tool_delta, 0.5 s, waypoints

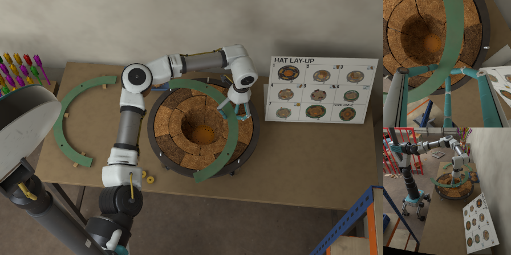R 130 1551 886, -6 100 0, 97 5 25, 28, tips 0 -34 199, 10 9 196, -11 9 196. Base. Camera 1748, -2 88 47, 100 2 0

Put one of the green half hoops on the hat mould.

R458592535502500539485t500540486i498474494m503475495 B500500500
